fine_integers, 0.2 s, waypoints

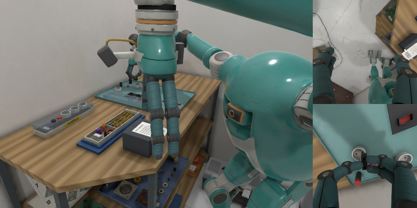R 429 -667 72, 0 -1 -100, 86 51 -1, 6, tips 0 -13 130, 12 11 131, -12 11 131. L 522 263 288, 0 0 -100, 0 -100 0, 126, tips 0 75 145, 12 -74 147, -12 -74 147. Base. Camera 593 555 462, -22 -88 -42, -97 23 3
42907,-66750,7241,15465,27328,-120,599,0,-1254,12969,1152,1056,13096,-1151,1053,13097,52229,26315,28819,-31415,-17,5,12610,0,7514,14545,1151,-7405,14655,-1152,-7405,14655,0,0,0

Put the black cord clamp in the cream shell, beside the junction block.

45066,-61568,7317,15108,27556,-68,0,0,-403,12419,1151,359,12688,-1152,254,12697,52224,26315,28825,-31420,-18,-1,12610,0,7514,14545,1152,-7405,14655,-1152,-7405,14655,-7,8,0
